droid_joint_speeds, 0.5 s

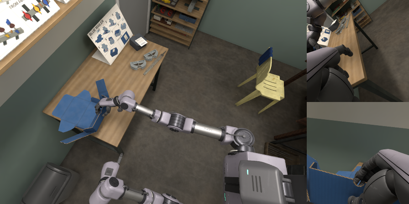R joints 71 8 32 35 -50 0, 838 -267 982, 31 50 -81, 95 -15 27, 20, tips 15 29 124, 22 65 126, 5 65 125, -12 66 122, -32 67 109. L joints 66 -13 56 33 -107 -67, 660 35 985, 9 -3 -100, 3 100 -3, 96, tips 15 38 107, 29 -132 105, 5 -40 64, -11 -37 59, -27 -36 55. Torso joints 357. Base. Camera 539 31 1940, -2 -43 -90, -98 -18 10

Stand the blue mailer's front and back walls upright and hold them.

[0.00, 0.00, 0.00, 0.00, 0.00, 0.00, 0.97, 0.000, 0.013, 0.000, -0.002, -0.017, 0.000, 0.000, -0.014, 0.000, 0.002, -0.018, -0.002, 0.003, -0.012, 0.000, 0.00, 0.00, 0.00, 0.00, 0.00, 0.00, 0.00, 0.000, 0.000, 0.000, 0.000, 0.000, 0.000, 0.000, 0.000, 0.000, 0.000, 0.000, 0.000, 0.000, 0.000, 0.000, 0.000, 0.000, 0.000, 0.000]
